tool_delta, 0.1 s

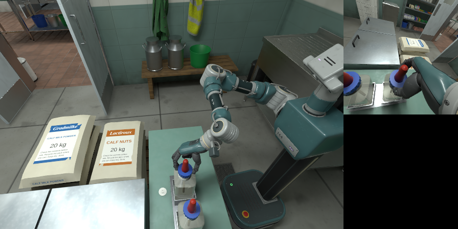R 41 630 325, -12 93 -34, -94 0 34, 50, tips 14 14 124, 25 79 125, 7 79 125, -10 43 56, -22 41 51. Camera 890, -2 71 70, 100 2 0

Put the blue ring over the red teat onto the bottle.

R502498502481500550485t503518497i498490499m500492498r500500500l500500500
